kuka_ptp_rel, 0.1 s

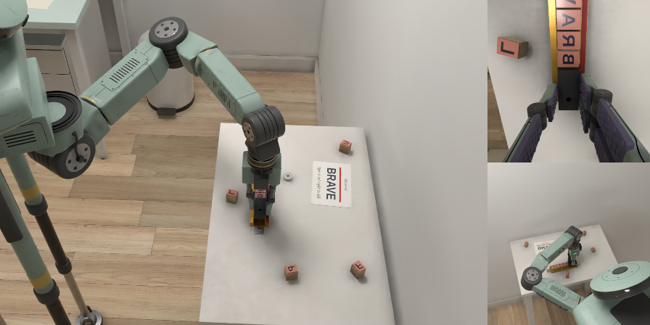R joints -35 105 85 114 75 89 -147, 631 -177 56, 0 0 -100, 92 -38 0, 25. Torso joints 589. Base. Camera 313 -937 1052, 24 65 -72, 94 -34 0

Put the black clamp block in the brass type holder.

PTP_REL {A1 0.01, A2 -0.17, A3 0.33, A4 0.14, A5 0.29, A6 -0.25, A7 -0.07}
GRIP(19.8)
